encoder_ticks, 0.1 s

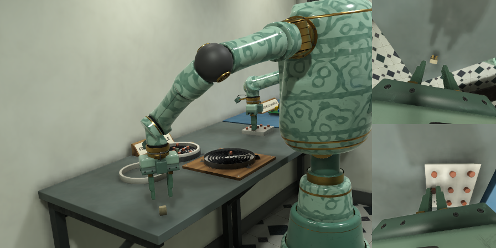R joints 37 55 -50 81 89 -89 37, 433 -426 35, -1 -1 -100, 14 -99 1, 11. L joints 83 76 -118 93 100 -60 -9, 363 490 67, 1 0 -100, -71 -70 -1, 40. Torso joints 409. Base. Camera -312 1421 551, 51 -83 -23, -86 -51 -7
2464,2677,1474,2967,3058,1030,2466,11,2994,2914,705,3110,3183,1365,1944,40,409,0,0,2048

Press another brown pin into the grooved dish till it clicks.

2485,2705,1473,3031,3095,978,2525,0,2994,2914,705,3110,3183,1365,1944,40,409,0,0,2048
